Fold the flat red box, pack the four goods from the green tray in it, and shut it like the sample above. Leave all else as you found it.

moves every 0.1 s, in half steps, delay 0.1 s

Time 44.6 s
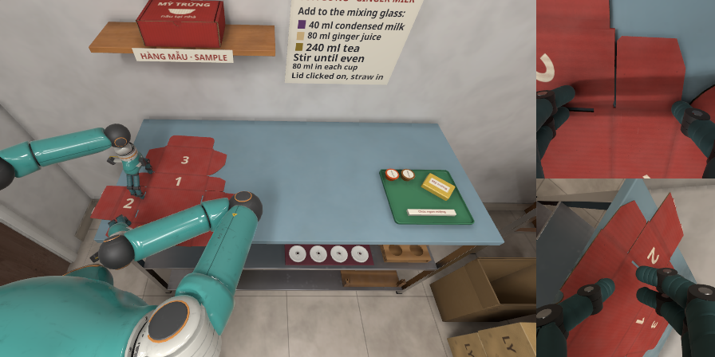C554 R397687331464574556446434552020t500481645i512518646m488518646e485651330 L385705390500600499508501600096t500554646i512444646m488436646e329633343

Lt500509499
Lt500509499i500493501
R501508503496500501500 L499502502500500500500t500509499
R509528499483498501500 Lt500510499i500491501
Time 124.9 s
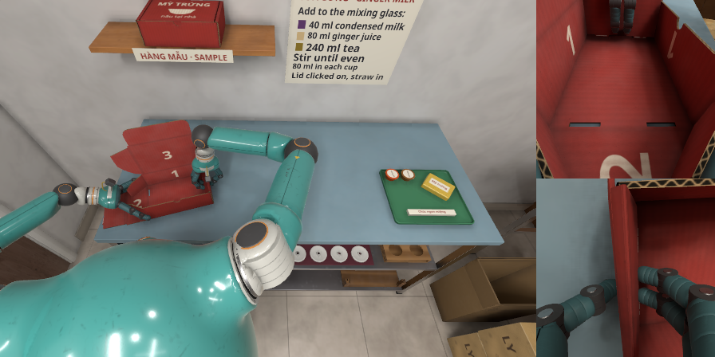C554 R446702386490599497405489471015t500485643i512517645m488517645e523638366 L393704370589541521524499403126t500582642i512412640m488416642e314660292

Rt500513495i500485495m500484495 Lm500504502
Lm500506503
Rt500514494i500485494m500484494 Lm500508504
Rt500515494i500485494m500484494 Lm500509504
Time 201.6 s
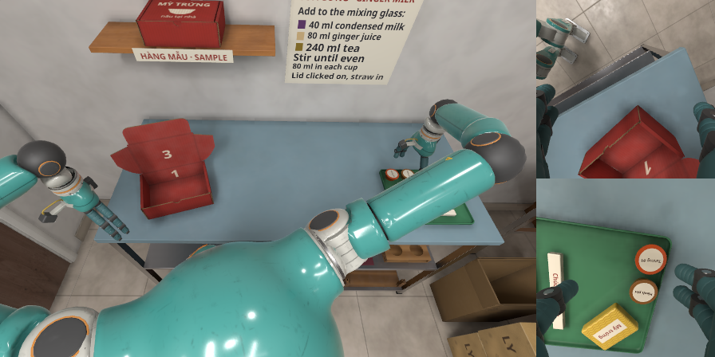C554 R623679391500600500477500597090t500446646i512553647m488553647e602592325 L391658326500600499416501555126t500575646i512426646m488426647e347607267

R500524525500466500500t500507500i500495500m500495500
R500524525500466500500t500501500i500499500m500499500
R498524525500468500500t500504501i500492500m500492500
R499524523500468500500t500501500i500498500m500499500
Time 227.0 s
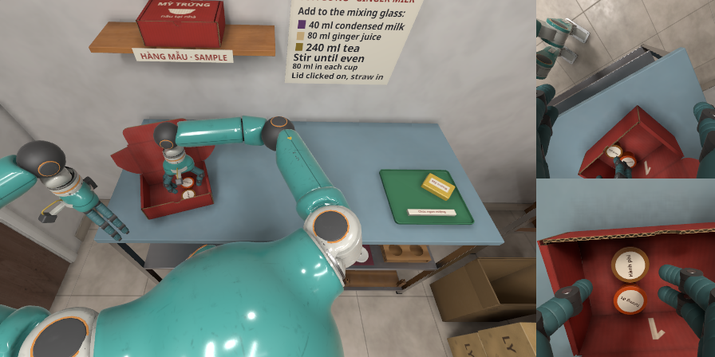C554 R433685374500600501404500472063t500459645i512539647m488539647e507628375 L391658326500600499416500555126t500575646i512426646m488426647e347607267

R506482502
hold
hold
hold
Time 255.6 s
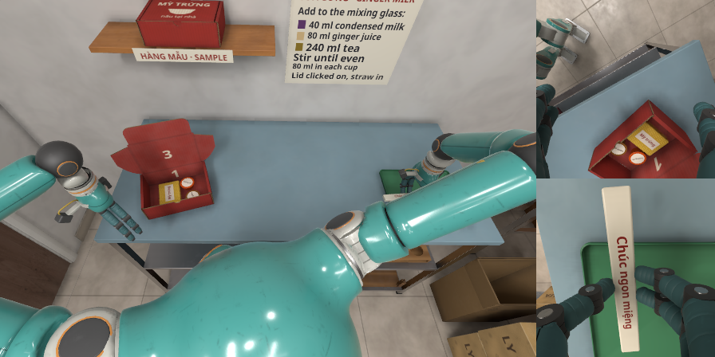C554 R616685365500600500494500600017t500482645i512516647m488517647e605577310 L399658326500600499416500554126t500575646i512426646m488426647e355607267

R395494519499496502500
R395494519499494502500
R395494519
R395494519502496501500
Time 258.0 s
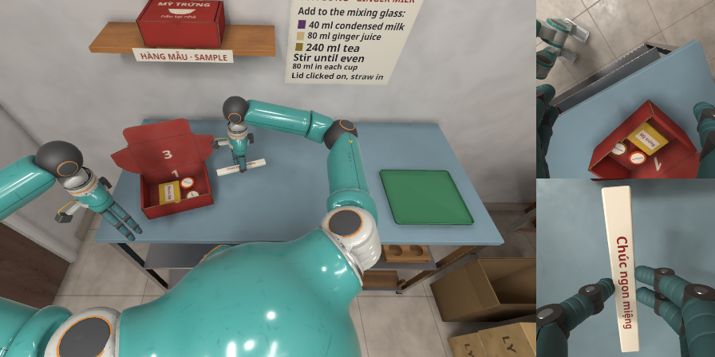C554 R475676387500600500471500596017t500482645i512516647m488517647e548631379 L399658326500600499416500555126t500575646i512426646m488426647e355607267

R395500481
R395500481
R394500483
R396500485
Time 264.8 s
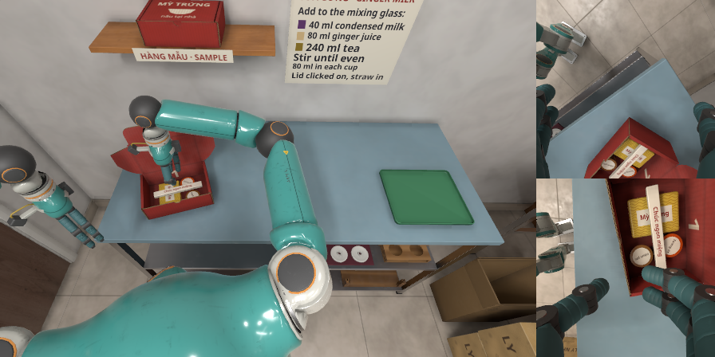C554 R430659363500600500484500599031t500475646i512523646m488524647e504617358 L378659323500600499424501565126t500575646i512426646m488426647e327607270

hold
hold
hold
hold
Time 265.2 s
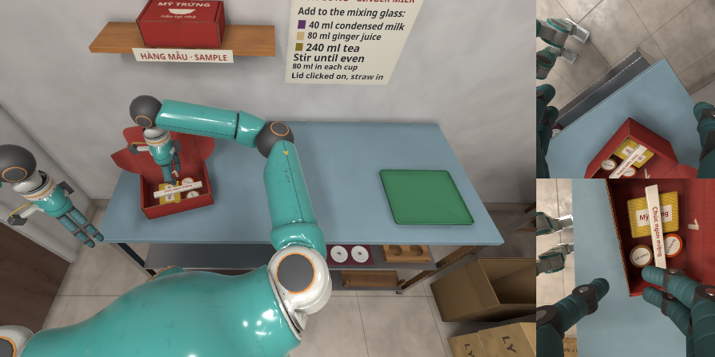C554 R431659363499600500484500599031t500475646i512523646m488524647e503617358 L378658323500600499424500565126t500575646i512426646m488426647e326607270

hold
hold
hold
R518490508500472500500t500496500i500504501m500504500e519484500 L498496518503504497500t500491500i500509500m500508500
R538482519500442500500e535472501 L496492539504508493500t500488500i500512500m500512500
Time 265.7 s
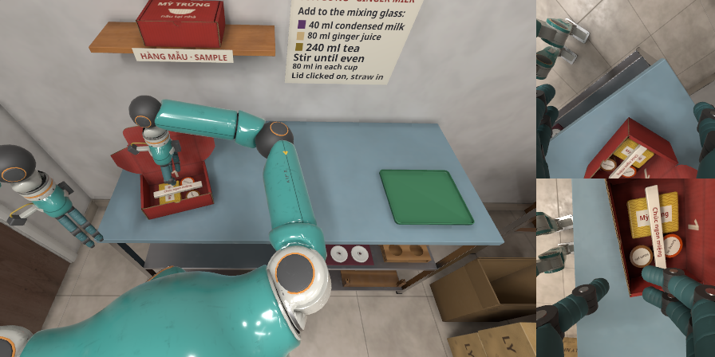C554 R431659363499600500484500599031t500475646i512523646m488524647e503617358 L378658323500600499424500565126t500575646i512426646m488426647e326607270

R545478523500432500500i500504500e542478501 L495492547504510493500t500489500i500512500m500511500
R546482521500434500500e540490500 L498494546504512493500t500491499i500511499m500510499
R544478520502432501500 L496490545506512494500t500493500i500512500m500511500
R544478520503432499500e539482498 L496492545506510494500t500494500i500512500m500511500
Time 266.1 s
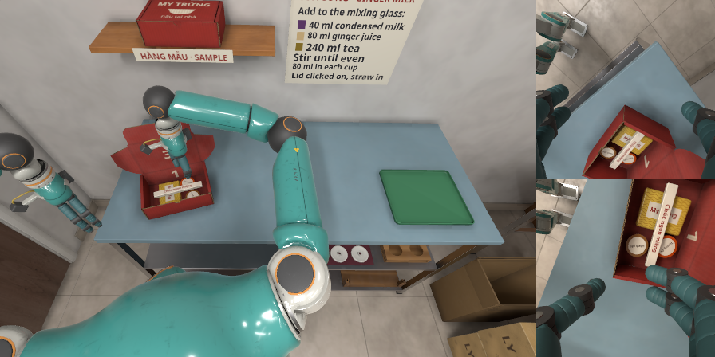C554 R440655368499600500441500581039t500472646i512527647m488527647e512613358 L377657332505600502429502570105t500562646i512440647m488439647e327608274

R544480520501432498500e537474495 L496494545504510493500t500494500i500513500m500511500
R544478520500432500500e535480495 L496490545504510493500t500493500i500512500m500511500
R543478522500434500500 L496488545506510494500t500493500i500512500m500511500
R544482520501434498500 L496494545506510494500t500492500i500512500m500511500
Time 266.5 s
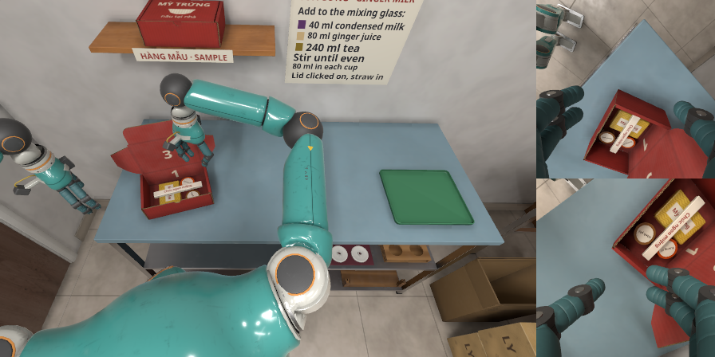C554 R449650372499600500409499540039t500471646i512527646m488528647e521608357 L376655342511599505435503576084t500555646i512455646m488452647e329610278

R544480520501432498500e535478490 L493492546504510493500t500491500i500512500m500512500
R543480522502432501500e535472488 L496492545504510493500t500491500i500511500m500512500
R538480525502432501500 L496492545506510494500t500491500i500505500m500511500
R533486528503432503500 L496492545506510494500t500491500i500505500m500505500
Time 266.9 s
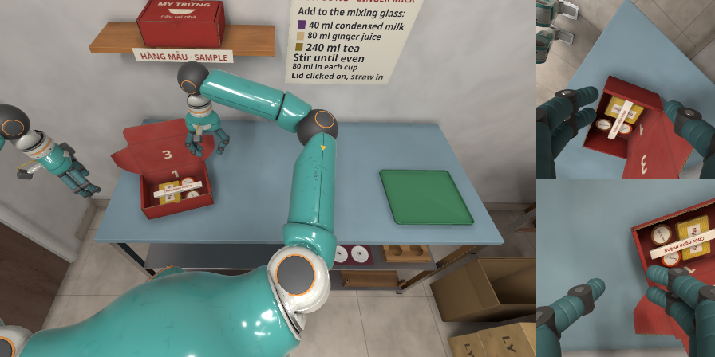C554 R459646377499600500400499491039t500471646i512527646m488528647e528605356 L375653352517598508441504581061t500545646i512468647m488465647e331611284

R521492532504434506500 L496492545504510493500t500488500m500504500
R514494536508434509500 L496492545504510493500t500495500i500501500
R504498539509434511500 L496492545506510494500t500493499i500507499m500508499
R498502544508434513500 L496492545506510494500i500501500m500501500
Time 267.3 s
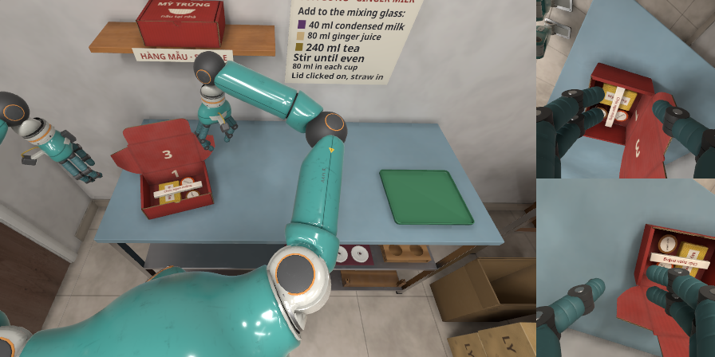C554 R464644384494600502418496443039t500471646i512527646m488528647e533607355 L374651362523597509448504585044t500534646i512472647m488472647e335613290

R492504546507434517500 L496492545506510494500t500492498i500505499m500505499
R489506547509434518500e499514502 L495492547504510493500t500497500i500497500m500498500
R489508547511436518500 L495492547504510493500m500498500
R489508547509436518500 L496494545506510494500
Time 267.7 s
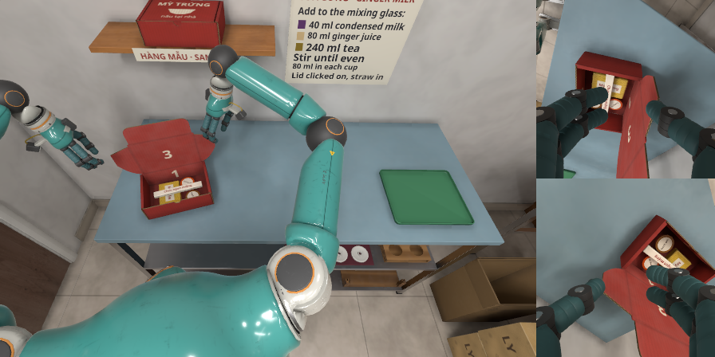C554 R462644394481598501456492411039t500471646i512527646m488528647e533610355 L373649373529595511455503589035t500528645i512476646m488476646e340614296

R488510549509436518500 L498500544506510494500
R485512548511436518500 L501508542504508493500
R479532537510444516500 L507522530503506497500
R476548528506456513500 L512532516
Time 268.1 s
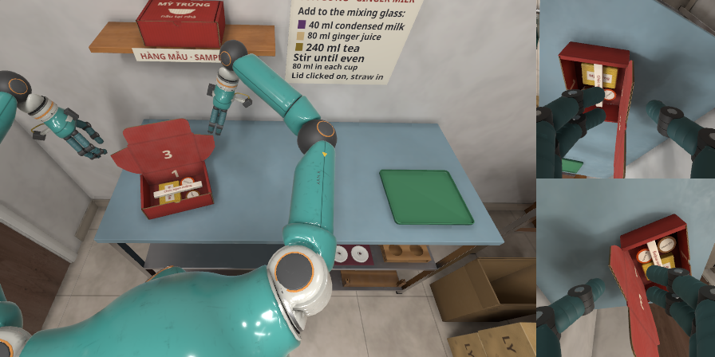C554 R459646404468595494503495400039t500471646i512527646m488528647e528614357 L372649382535593512462502593038t500528645i512473646m488473647e347615304

R482532515504476508500 L508524507
R494510504
hold
hold
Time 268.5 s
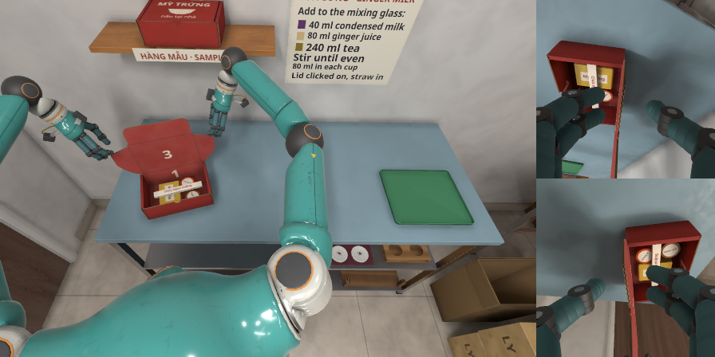C554 R455653408463592490524499403039t500471646i512527646m488528647e522618358 L374654385535593512464501593038t500528645i512473646m488473647e349617305

R500500500 L500502500501500498500
Le496494499
hold
hold
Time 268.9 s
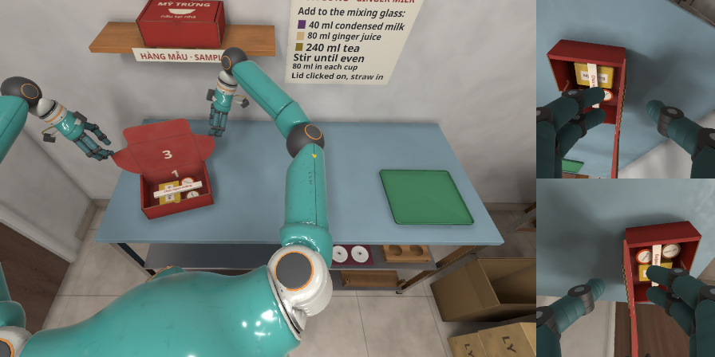C554 R455653408464593490524499403039t500471646i512527646m488528647e522619358 L374654385536593513464501593038t500528645i512473646m488473647e348617305

R494514498500498500500t500506499i500495500m500494499 L506514502500502500500t500495500i500504500m500505500
R486532498500496500500 L510530503500506500500
R484540499500494500500t500506500m500494500 L512538502500508500500m500505500
R484538497500494500500t500501500i500499500m500499500e493512502 L512536502500506500500t500497500i500504500m500503500
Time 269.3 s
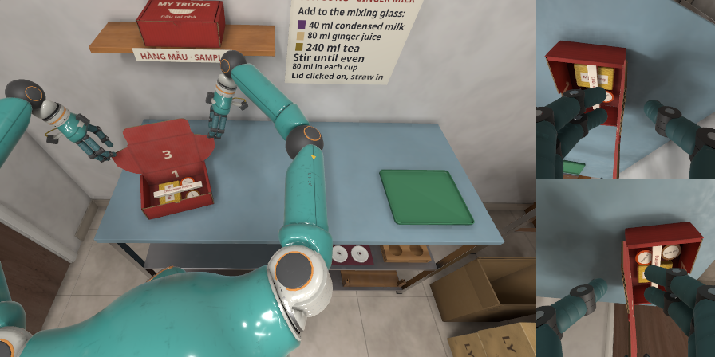C554 R454656407464593489525499403032t500475645i512525646m488524646e522621358 L375657385536593512466501594032t500525645i512475646m488476647e349618305

R485538495500496500500t500504499i500497499m500497499 L512538502500506500500t500497499i500502500
R486534498500496500500t500502500i500499500m500499500 L511534504500506500500t500491497i500506498m500507498
R490522499t500505499i500497499m500496499 L508520502t500498500i500501500m500502500
Rt500499501i500499501m500500501 Lt500494499i500504499m500505499
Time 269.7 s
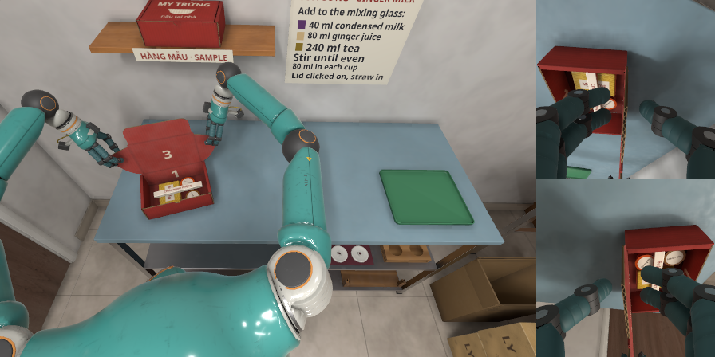C554 R451664407464593488529499404025t500479645i512522646m488521646e520624359 L378665385536593510470501596024t500521644i512478646m488480646e349622306

Lt500504502i500499501m500497501
hold
Rt500504500i500496500m500496500 Lt500499501i500501501m500502501
Rt500506500i500494500m500495500 Li500503501
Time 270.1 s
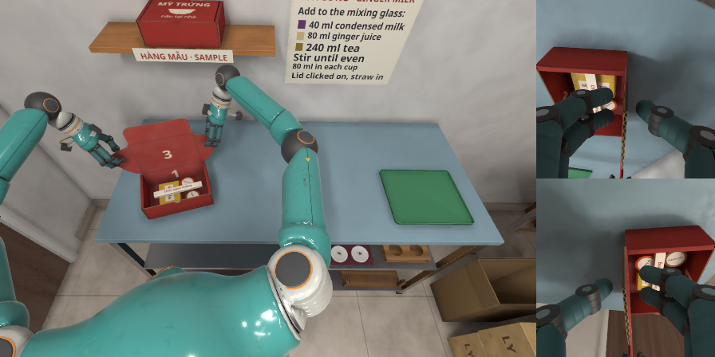C554 R450665407464593488529499404025t500479646i512521647m488521647e519624359 L378666385536593510471501596022t500520645i512480646m488481646e349623306

Rm500494500 Lt500495500m500505500
Rt500505500i500495500m500495500 Lt500496500i500505500m500506500
Rt500505500i500494500m500495500 Lt500496500i500505500m500505500
Rt500505500i500494500m500494500 Lt500496500i500505500m500505500
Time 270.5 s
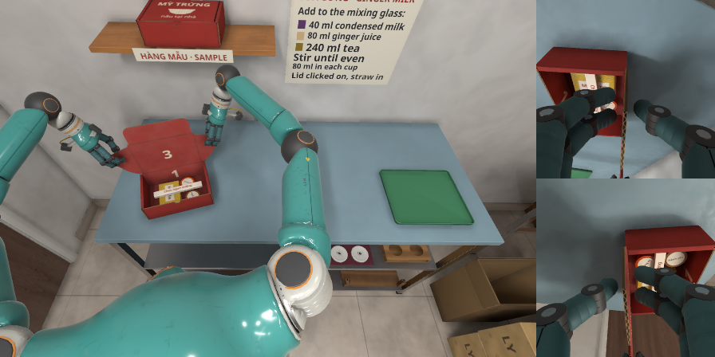C554 R450665407464593488529499404014t500484646i512516647m488515647e520624359 L378666385536593510471501596015t500516645i512483647m488485647e349623306

Rt500505500i500494500m500494500 Lt500496500i500505500m500506500
Rt500505500i500494500m500494500 Lt500496500i500505500m500506500
Rt500505500i500494500m500494500 Lt500496500i500505500m500506500
Rt500502499i500498499m500498499 Lt500496500i500505500m500501499
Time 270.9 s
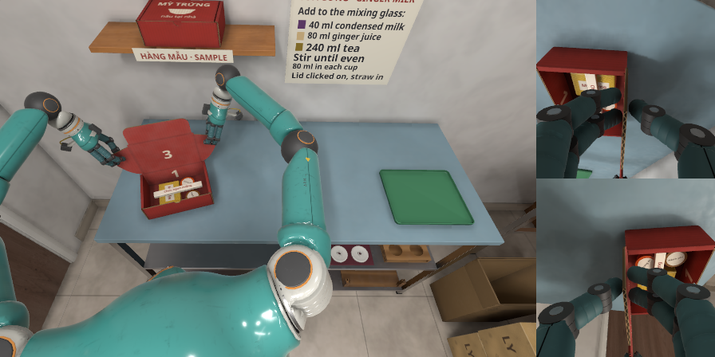C554 R450665407464593488529499404002t500490646i512509647m488509647e520624359 L378666385536593510471501596004t500511645i512488647m488491647e349623306

Rt500505497i500497498m500497498 Lt500501500i500505500m500500499
Rt500508495i500494496m500494496 Lt500498499i500501499m500504498
Rt500510495 Lt500495498i500503498m500507498
Ri500493497m500493497 Lt500490496i500505497m500509497
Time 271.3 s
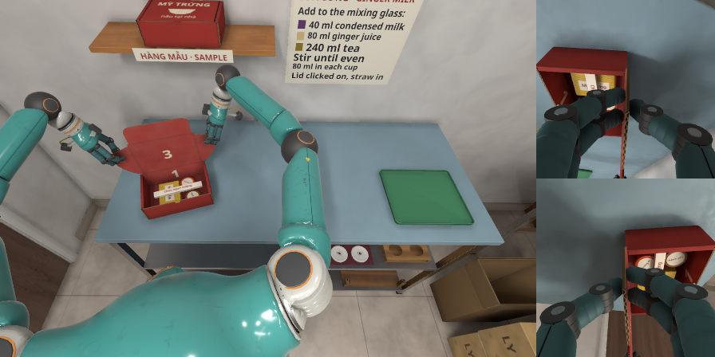C554 R450665407464593488529499404000t500491645i512508647m488508646e520624359 L378666385536593510471501596001t500510646i512492647m488492647e349623306

Li500506497m500509497
Lt500491496
hold
hold
R502500492502522501500 L502500492502478501500
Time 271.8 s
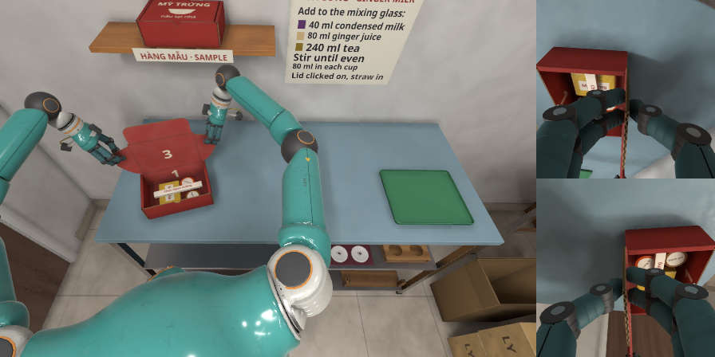C554 R450665407464593488529499404000t500492645i512507646m488508646e519624359 L378666385536593510471501596000t500509645i512493646m488493647e349623306

R503500484504544501500 L505500485504456501500
R503498478505550504500 L507500479504450501500
R503500478505550504500 L508502482504450499500e462492460
R500502479503552503500 L510502482504448499500
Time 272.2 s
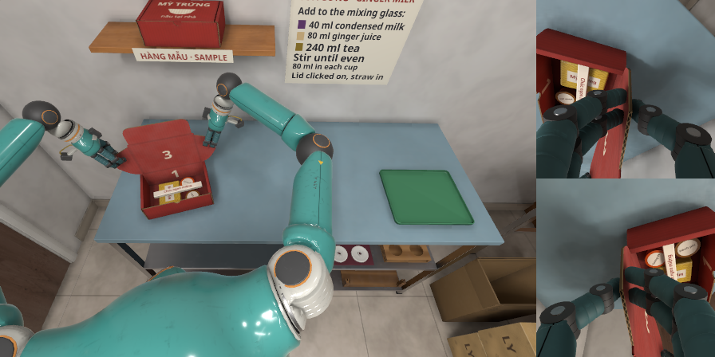C554 R451666404462592502499502400000t500492645i512506646m488509646e529626357 L379666383530592523443498582000t500509645i512494645m488493647e342623300

R500502479503552503500 L512502483504448499500i500502500m500510496
R497502476503552505500i500496498m500491496e528490492 L514504482504448499500
R495504475503552505500 L514506482505448497500
R495504477504550506500 L516506484507448498500
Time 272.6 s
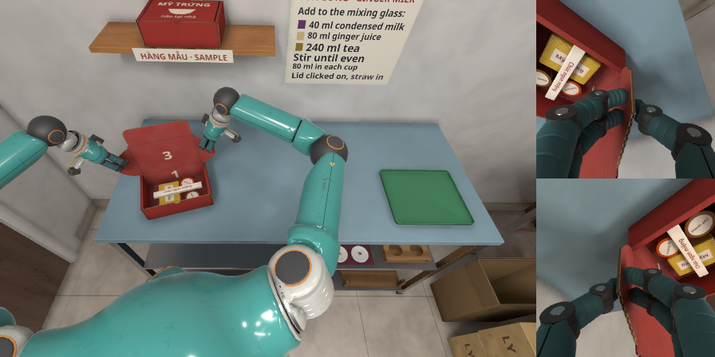C554 R451666399464591520461505408000t500491645i512505646m488509647e538625355 L382666379519591537416495555000t500510645i512495646m488492647e336621293

R492504479504550508500i500497499 L518508485507448498500
R490506480502552507500 L517508487506448496500
R488506479502552507500 L518508489506448496500
R487506481504552508500 L518510491506448496500
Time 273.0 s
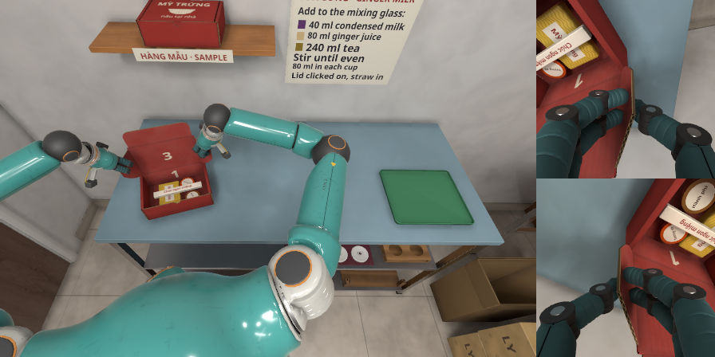C554 R449667395470588537429505430000t500491645i512505646m488509646e539624355 L385667376505588547402495519000t500509645i512495646m488492647e335620291

R487508483503552509500 L519510494506448496500
R486508485503552509500 L518510495506448496500
R485508487503550509500 L518512497506448494500e527504532
R484508491503552511500 L517512499508446494500
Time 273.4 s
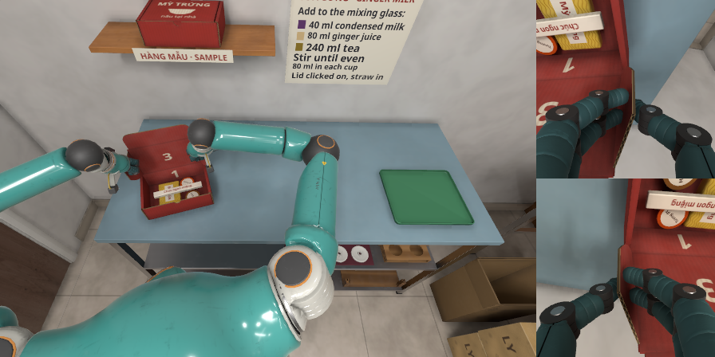C554 R447667391481585549408501462000t500491645i512505646m488510646e533626357 L390667374489585551402499481000t500509645i512495646m488492647e339621296

R483508493501552511500 L516510501506448494500
R483508493501552511500 L516512503507448492500
R485510493505548512500i500498499m500489496 L514512502511450493500t500490496i500500499
R494518487517528514500e485514501 L509520492520470498500
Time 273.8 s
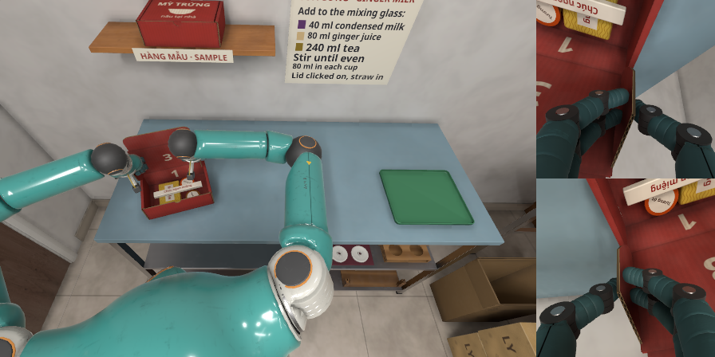C554 R444668388494583556400493499000t500492645i512505646m488510647e522629358 L394668374474582551416507446000t500509645i512495646m488491648e346623303

R506526481529506514500 L504530482530494504500
R512530476533494515500 L501532477536504505500
R511530478533490515500 L501534477536508505500
R510530482534488513500 L498534480535512507500
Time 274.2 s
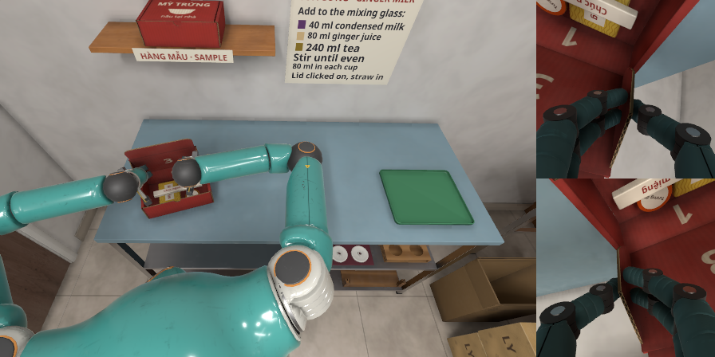C554 R444673384487568572402481499000t500492645i512505646m488510647e524633358 L396673370471567568418519446000t500508645i512494645m488490648e345629302

R509530484534484511500 L497534482535514509500
R511530485533482509500 L497532484532518510500
R511530487534480505500 L496532486529520514500e482530471
R510530489535478503500 L494534487531520516500t500492496i500502501m500515494e484528472
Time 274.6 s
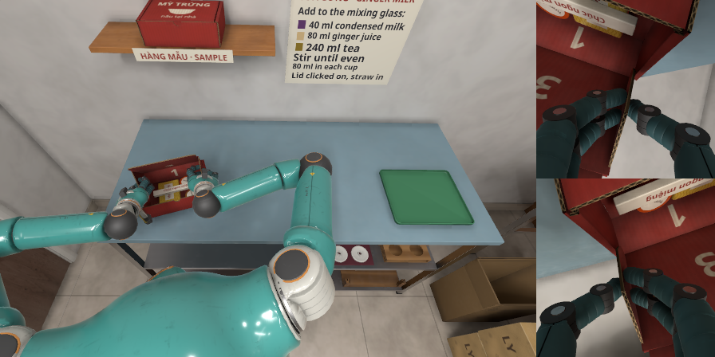C554 R446678380472546584405476481000t500492645i512506646m488510647e531641355 L397678366477546586410525463000t500508645i512493645m488490648e340637296

R509528490531480502500 L495530490529518516500
R504518493518488502500 L496520492515512511500
hold
hold
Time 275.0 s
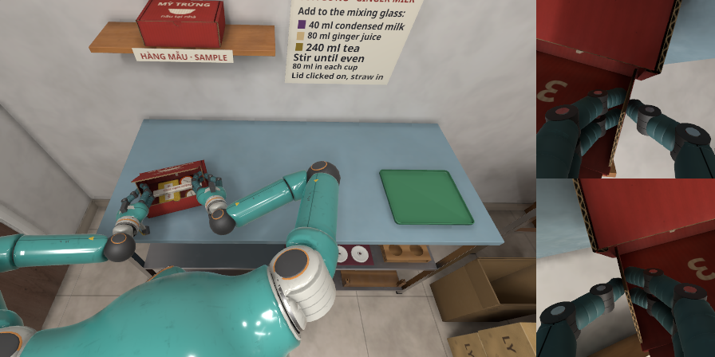C554 R447683379461530587408479466000t500492645i512506646m488510647e538646352 L396682364484530594405521478000t500508645i512493647m488491648e338642291

R499500502500500500500 L497504501500498500500
hold
R500500500t500506497i500498499m500491496
Rt500502499i500499500m500497499
R501498498t500499500i500501500m500501500
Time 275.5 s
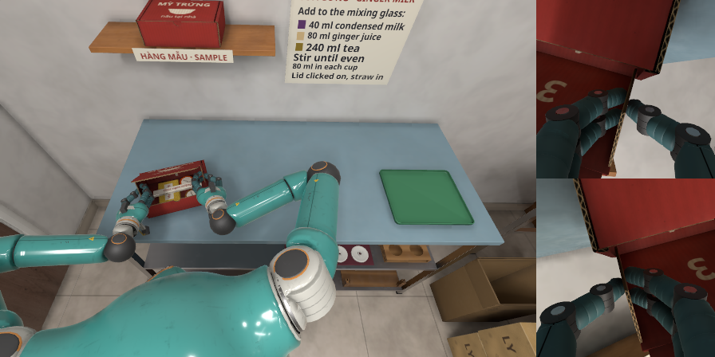C554 R447683379461530587408480466000t500492645i512506646m488510647e538646352 L396683364484530594405520477000t500508645i512493647m488491648e338642291

R501498496500498500500t500498500i500502500m500502500
R503498497t500497500i500504500m500503500
Rt500496500i500505500m500504500
R504498495501498498500t500488500i500513500m500511499
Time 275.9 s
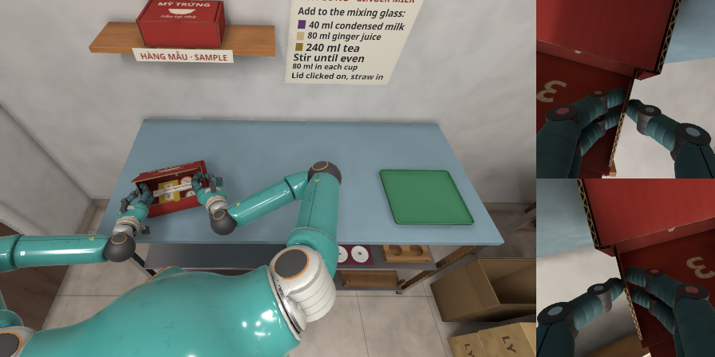C554 R448682378460530587409480465003t500489645i512508646m488512647e539646352 L396683364484530594405520477000t500508645i512493647m488491648e338642291

R509494484501494498500t500482500i500519500m500516499
R517488474501492496500e521482499
R521486469502490494500i500511501m500509500e525478495
R525486474501490496500t500496500e535478490
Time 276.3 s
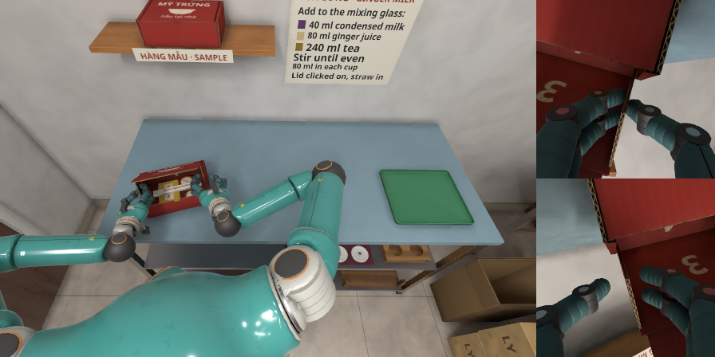C554 R450681375457530585410481461034t500474645i512524646m488525646e541644351 L396683364484530594405520477000t500508645i512493647m488491648e338642291

R551496500501494498500e564470479 Li500503498m500515493
R574506532e584458466
R563498565e571448468
R536484583498500499500e542446480
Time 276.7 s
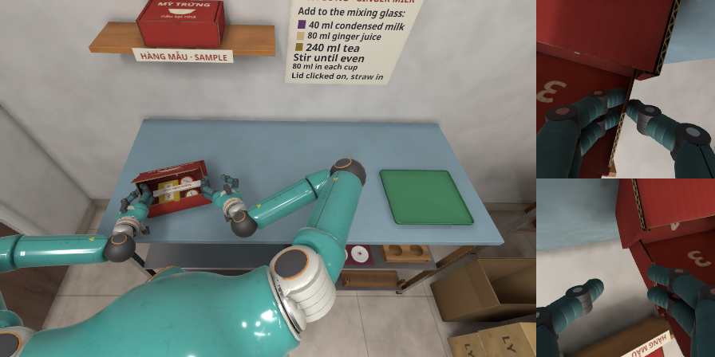C554 R460679375454530584411483457041t500470645i512528647m488529646e554637347 L396683364484530594405520477000t500508645i512494646m488491648e338642291

R510466585481506500500e509436497
R495448574463514503500 Li500502499m500513494
R491442548453520504500
R492446525449522502500
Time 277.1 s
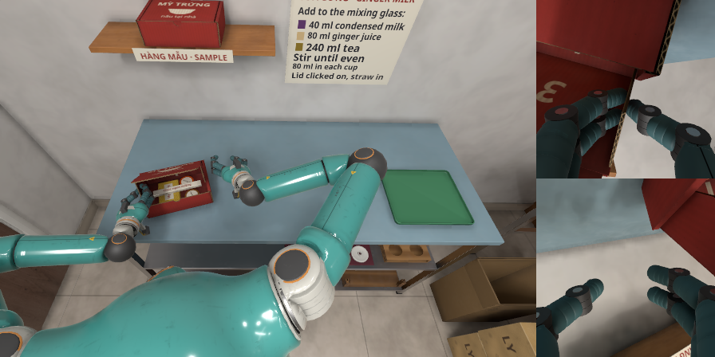C554 R464673392458541581409477464041t500470645i512528647m488529646e559623345 L396683364484530594405520477000t500508645i512494646m488491648e338642291

R491446514446524504500 Lm500514493
R493446510444526505500
R489448507443530507500
R484450503446536510500
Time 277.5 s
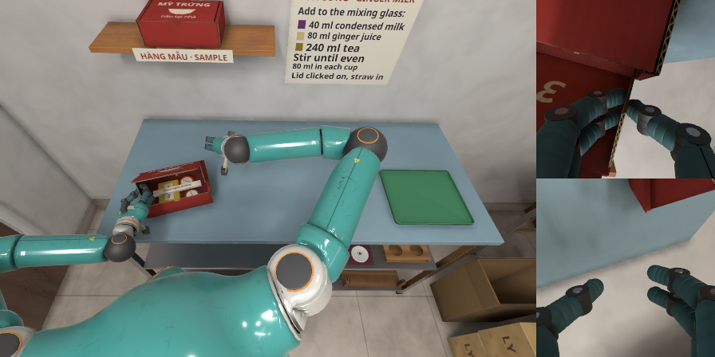C554 R463661397470569565406466493041t500470645i512528647m488529646e553609347 L396683364483530594405520477000t500508645i512493646m488491647e338642291

R480452498455544511500
R477456495461550510500e439470518
R467462491467554512500e433472518
R453466489471556512500e429478517
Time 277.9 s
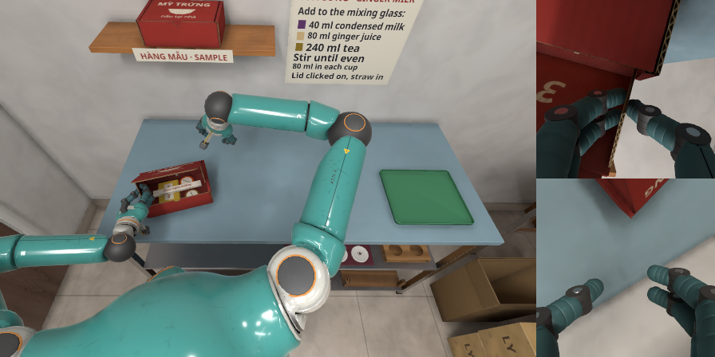C554 R459650396481587545414463535041t500470645i512528647m488529646e542601351 L396683364483530594405520477000t500508645i512493646m488491647e338642291

R433478480477550512500e414484518
R413482476486542512500
R404498473491534510500
R402500472495530509500
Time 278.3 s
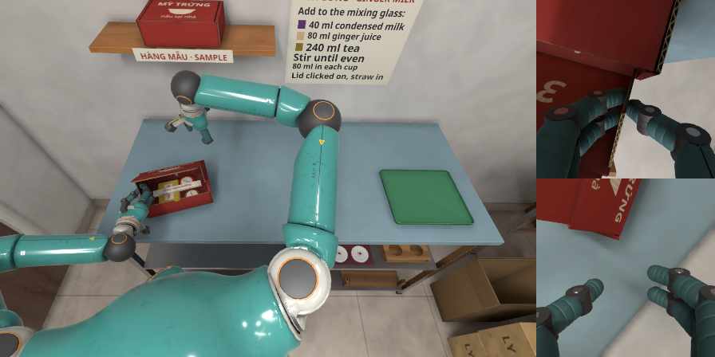C554 R445645392488593535438466570041t500470645i512528647m488529646e524598354 L396683364483530594405520477000t500508645i512493646m488491647e338642291

R402500471496528511500
R402500471496526511500e408496493
R402500472495526509500e402494485
R402500472495526509500e404500479
